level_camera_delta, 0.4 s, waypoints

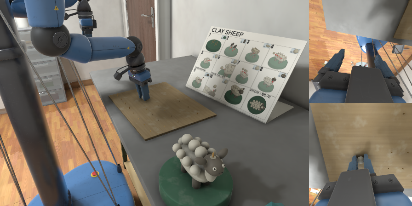R -60 430 883, 14 98 11, 62 0 -78, 22. L -326 253 1091, -7 100 -2, 39 0 -92, 94. Base. Camera 454, -2 47 88, 100 4 0

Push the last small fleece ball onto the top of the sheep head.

R501490499500500500478 L500500500
